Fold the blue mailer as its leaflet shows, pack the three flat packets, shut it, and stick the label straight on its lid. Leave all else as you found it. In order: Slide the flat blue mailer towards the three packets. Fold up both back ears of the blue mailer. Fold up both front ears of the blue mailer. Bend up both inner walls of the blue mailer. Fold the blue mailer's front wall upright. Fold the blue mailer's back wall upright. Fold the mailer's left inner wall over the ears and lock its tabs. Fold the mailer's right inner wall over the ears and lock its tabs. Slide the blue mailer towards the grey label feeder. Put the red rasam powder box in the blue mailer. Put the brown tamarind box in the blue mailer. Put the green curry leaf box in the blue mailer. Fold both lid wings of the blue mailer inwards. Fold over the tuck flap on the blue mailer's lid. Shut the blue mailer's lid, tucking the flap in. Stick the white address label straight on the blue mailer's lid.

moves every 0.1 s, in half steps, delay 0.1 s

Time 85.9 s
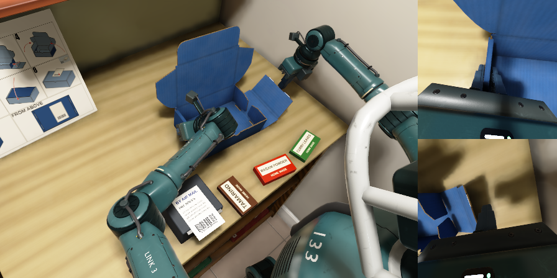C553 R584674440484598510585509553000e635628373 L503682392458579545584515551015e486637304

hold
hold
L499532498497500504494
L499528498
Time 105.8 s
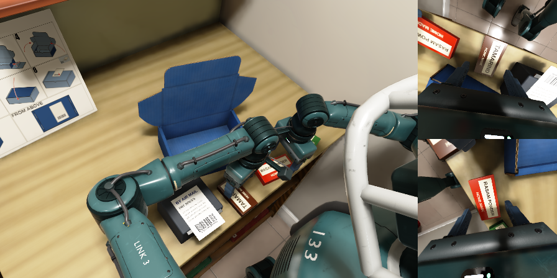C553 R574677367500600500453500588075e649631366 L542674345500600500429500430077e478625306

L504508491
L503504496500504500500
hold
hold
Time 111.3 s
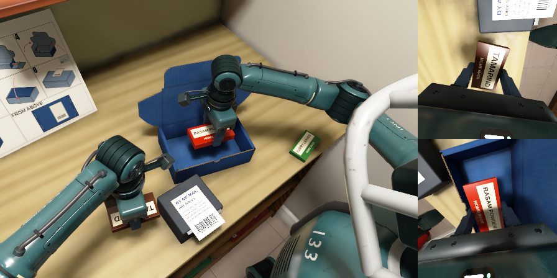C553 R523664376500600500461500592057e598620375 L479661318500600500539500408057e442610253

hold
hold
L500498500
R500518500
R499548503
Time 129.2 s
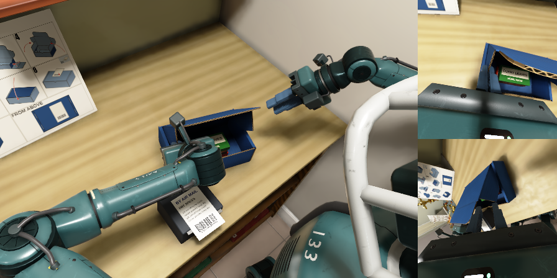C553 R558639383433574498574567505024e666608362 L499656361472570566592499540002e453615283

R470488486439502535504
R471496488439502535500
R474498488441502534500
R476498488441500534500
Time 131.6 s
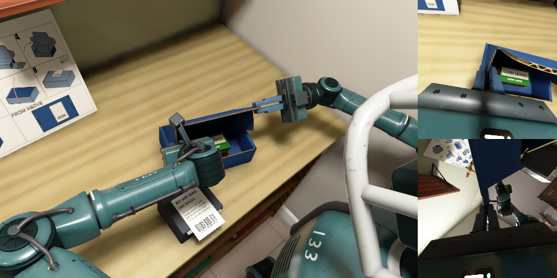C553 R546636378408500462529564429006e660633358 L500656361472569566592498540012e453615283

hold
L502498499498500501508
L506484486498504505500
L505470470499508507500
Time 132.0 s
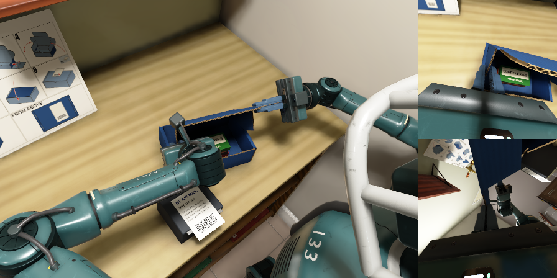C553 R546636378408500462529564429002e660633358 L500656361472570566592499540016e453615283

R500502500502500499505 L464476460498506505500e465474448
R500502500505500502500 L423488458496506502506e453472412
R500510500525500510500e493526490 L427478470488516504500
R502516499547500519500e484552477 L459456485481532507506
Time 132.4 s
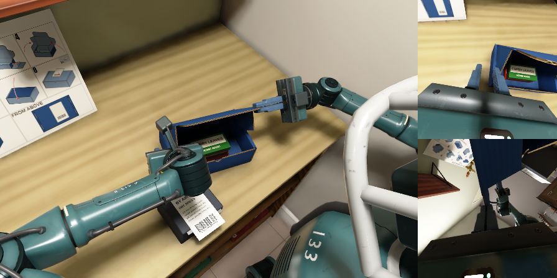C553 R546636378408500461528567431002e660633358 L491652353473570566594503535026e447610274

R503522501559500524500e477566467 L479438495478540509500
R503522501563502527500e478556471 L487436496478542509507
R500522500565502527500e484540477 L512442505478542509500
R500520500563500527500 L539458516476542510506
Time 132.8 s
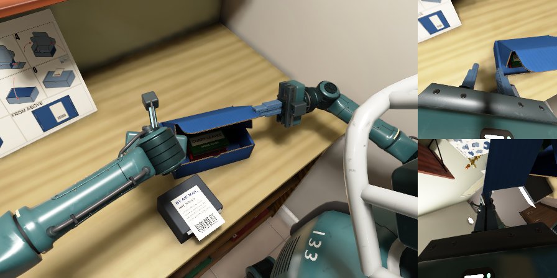C553 R546640378408500461515592464002e656644353 L487639352487579560599512506039e443599264

R500520500563500527500 L563478527476542510500
R502520499563500527500 L571494529476542510506
R501520497565502527500 L575504529476542510500
R502520499564502526500 L575504529476540510506
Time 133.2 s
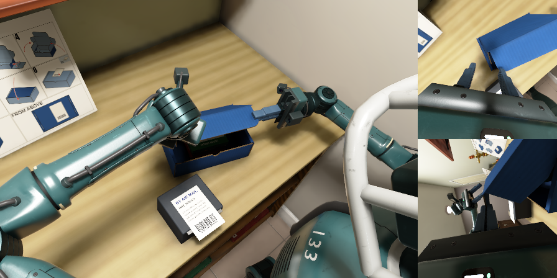C553 R546645377408500461496600508002e653651349 L500635357498588548595517473051e447593275

R500520500563500527500e488522486 L575504529478540509500
R500520500563500527500 L573504530478542509506
R501522497564500526500 L573504530478542509500
R501520497562502525500 L573504530478542509506
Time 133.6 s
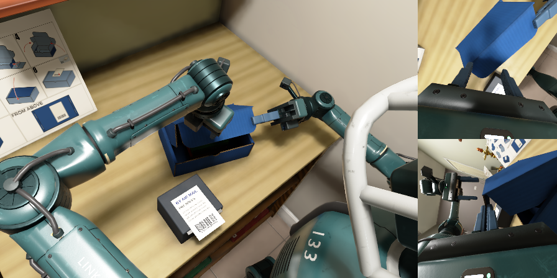C553 R546649377408500461479584550002e650656346 L515636363503595532581516444063e458590292

R501520497551500521500 L573504530478542509500
R501520497538500517500 L570506527478540509503
R504518494523500511500 L562510525478540509500e583496559
R504512491508500503500 L554516522479540511500e580496547
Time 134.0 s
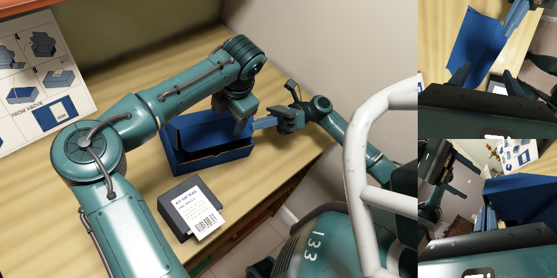C553 R547653376408500461469560574002e647660342 L530637369504599514560508420072e473590306

R505502488483500493500 L539526516482536509500
R504494487461500484500 L525536510486528507500
R503488487449500479500 L509538504491516505500
R504486487446498478500e525478510 L503534501
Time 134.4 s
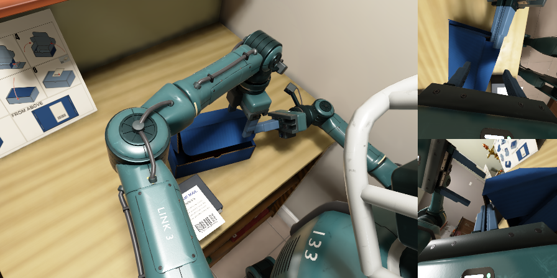C553 R548653374408500462474573563002e649660340 L538643372500600500539500408072e487591315

R505486488446498478500e526476512 L500528500
R505488488452498480510e522478509 L500520500
R504492494469500487508e514488506 L498512501
R501498497
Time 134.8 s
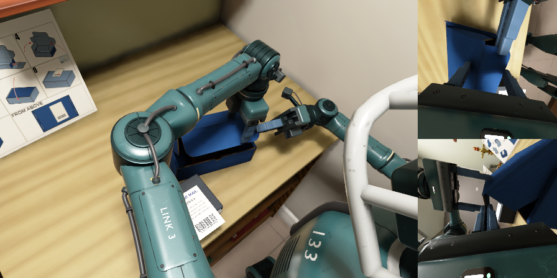C553 R549650372408500461486594532007e654655342 L538648372500600500538500408072e489594316

hold
R505500502 L500500500
R531500513
R556500528
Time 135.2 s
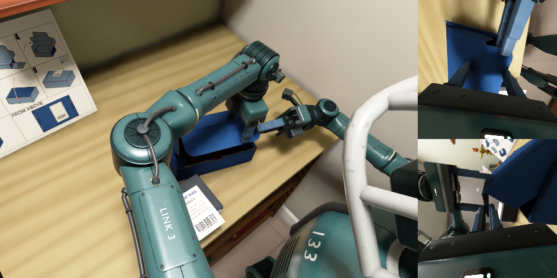C553 R550650372408500462487594530010e655655342 L538649372500600500539500408072e488594315

R544504543500500500503
R513508552504496500503
R492510560523482497503
R490512565545468495496
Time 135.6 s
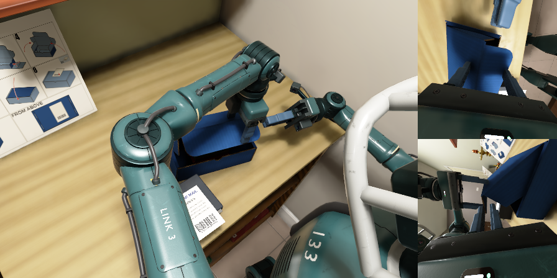C553 R556651381409501460487594532013e656653344 L538648372500600500539500408072e488594315

R490514572558462495500
R486518574560460494500
R478524572560460494500
R470530565560460494497
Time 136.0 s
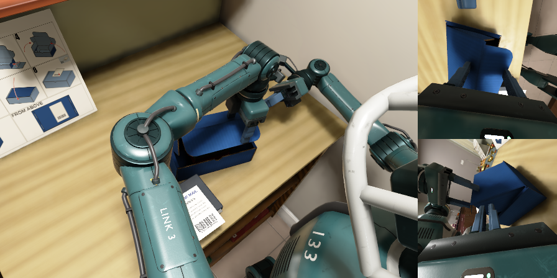C553 R554654396423524441476575562008e637647362 L538648372500600500539500408072e488594315

R459538552562462494500
R449542541562462494500
R446546534562460494500
R446546530562460494500
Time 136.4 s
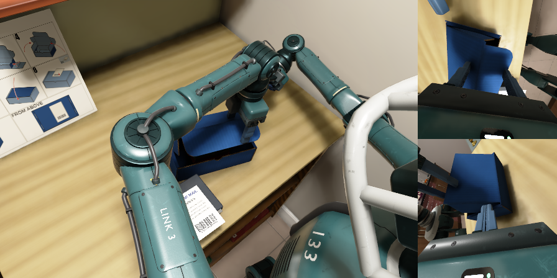C553 R546662406442553438457545578000e615633373 L538648372500600500539500408072e488594315

R450544525560462494500
R454542521561462496500
R457536513563460495500
R461530502563460495500
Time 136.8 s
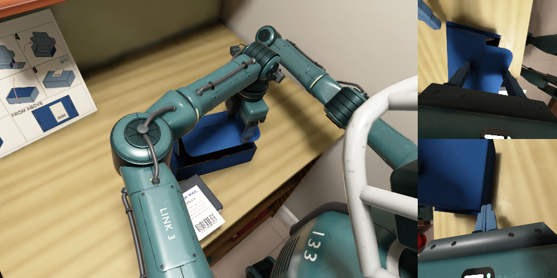C553 R536671411461579453436513575000e600625375 L538648372500600500539500408072e488594316

R470520488560460494500e529516499
R478512480556464496500e541516502
R485508474535478498500
R489506479513492500500
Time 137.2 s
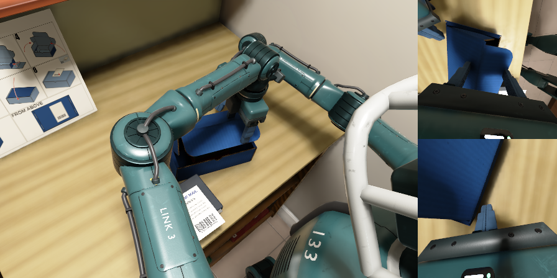C553 R530675408474594480417488555000e603627375 L538648372500600500539500408072e488594316

R494502488
R497500495
hold
hold
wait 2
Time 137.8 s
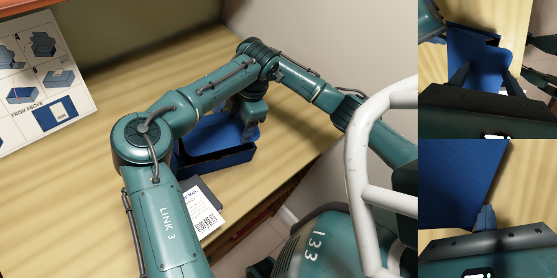C553 R529675406474595482417487554000e605629374 L538648372500600500539500408072e488594315

hold
R499498498
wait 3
R500500500 L503510501520502508495
L504520500539502516500
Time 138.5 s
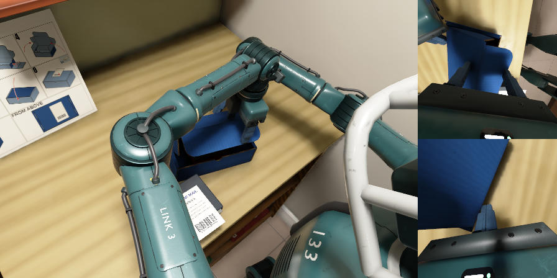C553 R529675406474595482417487554000e605629374 L538648372500600500539500408072e488594316

R500500500 L504524503547502517495
L499524507541502515495
L496526513530502510495
L492526520517500507495
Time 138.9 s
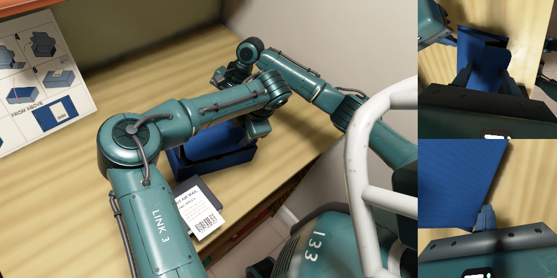C553 R529675406474595482417487554000e605629374 L538653373489595528536530412062e484593313

L489526523506500504495
R499500498 L490522525500500500495
L491516518497500499495
L496506509498500501495
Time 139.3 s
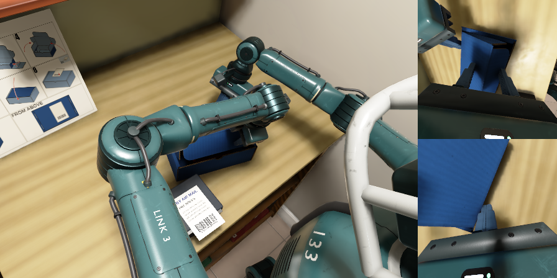C553 R529675407474595482417487554000e605629374 L537657376486592536535538414052e484595314

L496506504
L497506504498500501497
hold
hold
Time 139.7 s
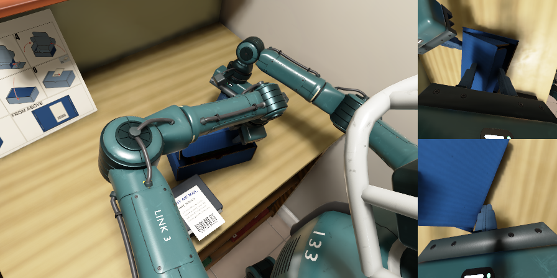C553 R529675407474595483417487554000e605629374 L536657377486592536534538414046e484595314

hold
L500516504505500502500e503498501
L501524506511500504507
L503532501509500504500
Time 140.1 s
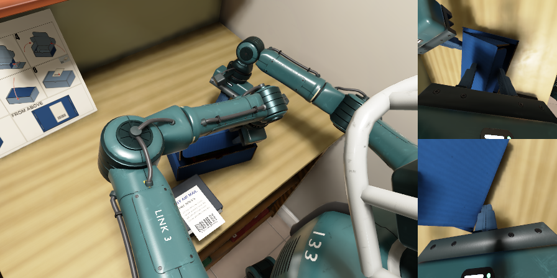C553 R529675407474595483417487554000e605629374 L537658377485591539534542416046e484594314

L504534494504500503523
L507524483491500496500
L509516478477500489500
L508512480467498488500
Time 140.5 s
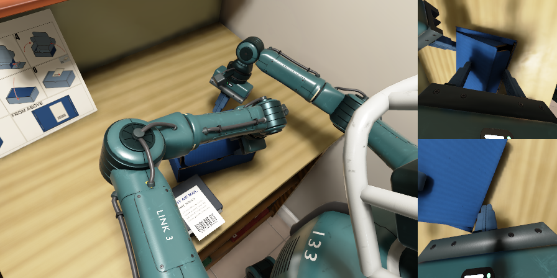C553 R529675406474595482417487554000e605629374 L538663375485592538535540415070e485597314

R504498504 L507512483464500487500
R525478523 L506516486464500487500
R551456544 L505520488470500488500
R578442539 L504526491478500491500
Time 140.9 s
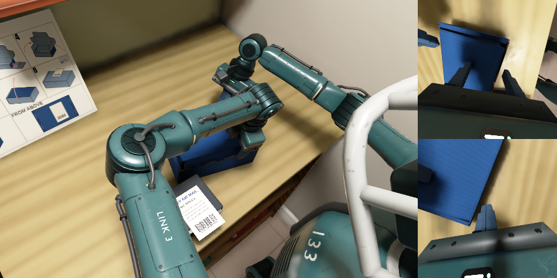C553 R532672409474595482417487554000e606628375 L539666372494599515537516409070e486600315

R594442518495504498500 L504530494486500494500
R604450479478520496500 L502526495492500497500
R604462448461538493507e597504492
R603470430451546491500e605508483 L496476497
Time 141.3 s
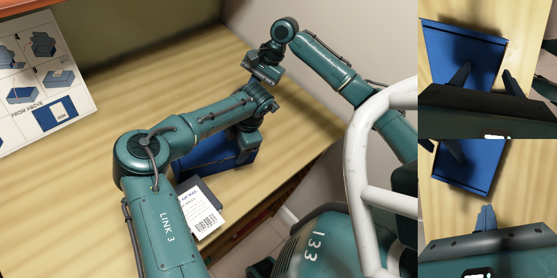C553 R551661410473593475422494562000e620625377 L540670371498600507538507408070e488604315

R601474424449548492505 L487442497
R601474420449548492500 L460432496500498500500
R594474416446548491503 L432450490500496500495e448464472
R567478406446546491500 L411474487500490500500
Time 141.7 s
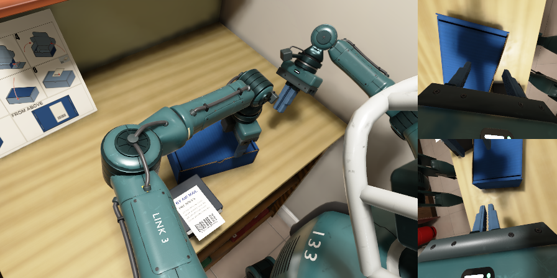C553 R572655394465582455448523582008e642627371 L534660370497600507538507408070e484600314

R528484396446546491500 L405488485497486499495
R473494397446548491500 L403494486497484499495
R425502410447548493504 L405494485499482498495
R400508421447548493500e492528493 L405494485500482500495
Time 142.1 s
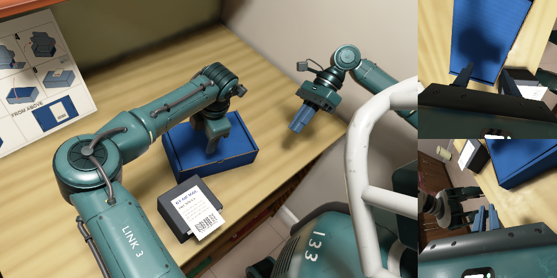C553 R574652374452565442479556580012e660626362 L515657367497600506547506412057e471597306

R392510424447548493500 L403494486498482501495
R391510425447550493500 L403492486498482501495e459492458
R391510425447550493504 L405492485498482501495e463490458
R391510427449548492500e474546488 L405494485500484500495e466494459
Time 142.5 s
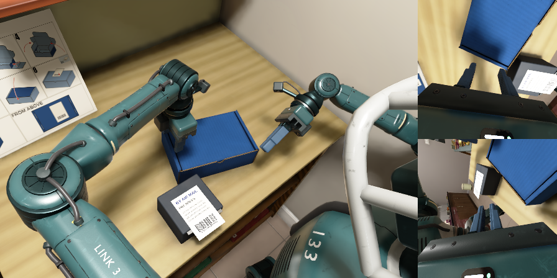C553 R552654358434547441507582557016e657633360 L495656364497600505558506419047e461597297

R391510427449548492500e470544488 L406494487499484498495e469498460
R392508429450550494500e463540489 L404492488499482498495
R395512430450550494504 L405496485498482501495
R405508436454544494500 L405492485498482501495
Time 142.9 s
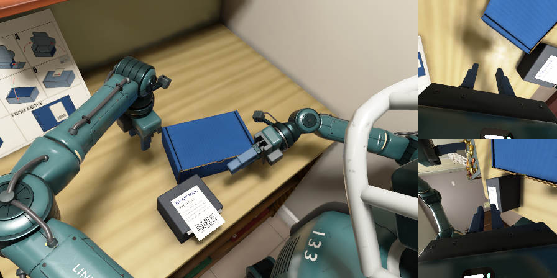C553 R530657343418532452526595519020e651642359 L475654361497600504568505427037e454596288

R415506442462536497500 L405492485500482500495
R429504453477522498500 L403494486500482500495
R445502463 L405494485498484501495
R468502480 L408494486498484501495e493492486
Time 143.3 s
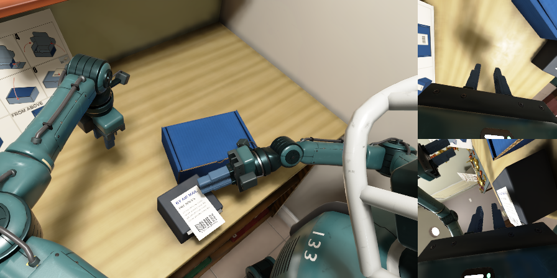C553 R514658332410525464530595492020e640650358 L456653358497600503577504436027e450596282

R487502493500502500503 L411494487500482500495
L420492489500482500495
L436494490498484501495
L464498496498490501495
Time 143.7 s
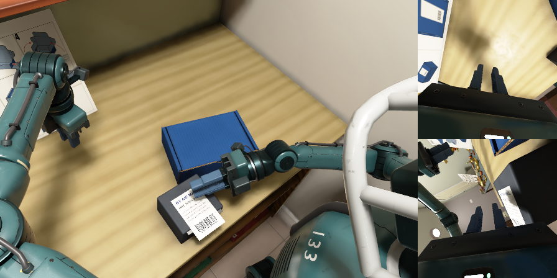C553 R511658331410525465530595492023e635652358 L438651355498600502584503446017e449595279

L488500499500496500495
L500500500501500502495
L500500500501500502496
L500500500500500500497
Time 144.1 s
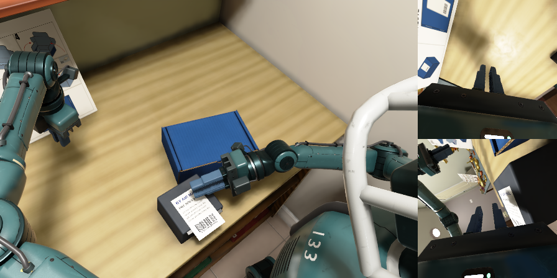C553 R511658331410525465530595492023e635652358 L435651355497600502586504448007e449596280

L500500500500500500497
L500500500
hold
hold
B499501497
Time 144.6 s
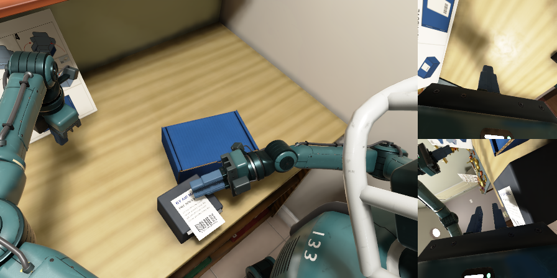C553 R511658331410525465530595492023e635652358 L435651355497600502586504448000e449596279

B496504488
B491510475
B486516461
B482521450
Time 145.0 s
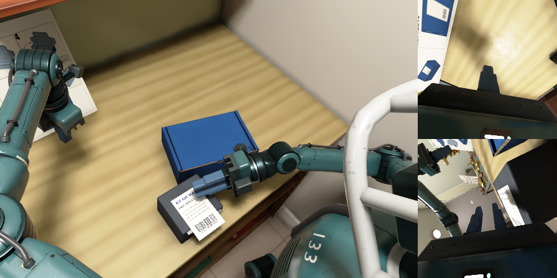C553 R513658331409525468530595491023e638652353 L438651357497600502584504445000e449596281

B478525440
B476529431
B474531425
R499500498 B473533422
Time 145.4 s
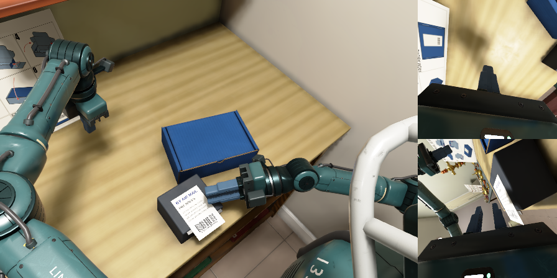C553 R521658327405525484528595486023e647652329 L451651366497600502574504432000e450596290

B473533420
B474533422
B475530426
B477528433
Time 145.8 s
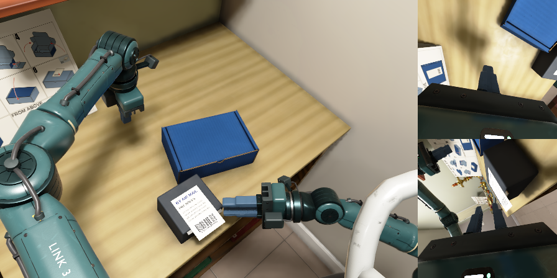C553 R530658321403525506524595480023e654652294 L471651375498600503556504417000e452596301

B479524441
B483520452
B487515463
B492509477
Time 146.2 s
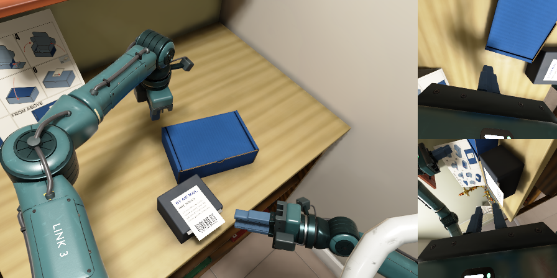C553 R536658315406525522520595476023e653652267 L487651378498600503541504409000e456596308

B497504490
hold
hold
hold
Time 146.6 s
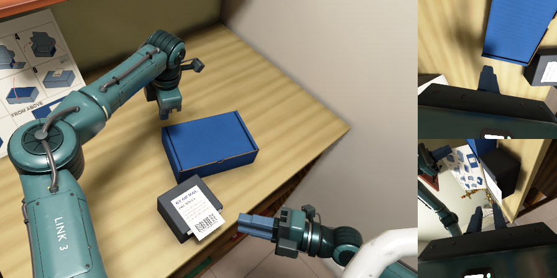C553 R537658314407525526519595475023e652652261 L491651379499600503537504407000e457596311

hold
hold
hold
R496526497500498500500
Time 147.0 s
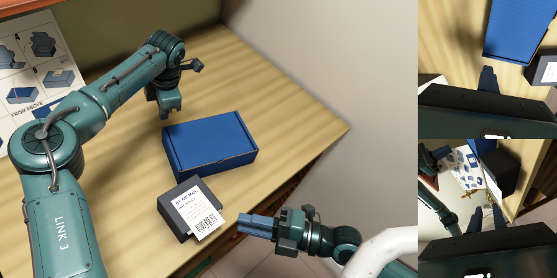C553 R537658314407525526519595475023e652652261 L491651379499600503537504407000e457596310

R492552497
R488562499500498500500
R487550502
R482532505
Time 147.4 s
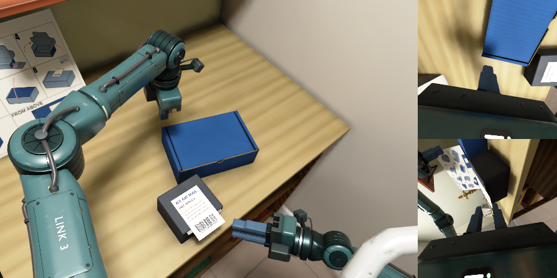C553 R535668313407525525519595476023e651654260 L491651379499600503537504407000e457596310

R475514508500500500497
R467504510
R463500512500500500497
R469500509
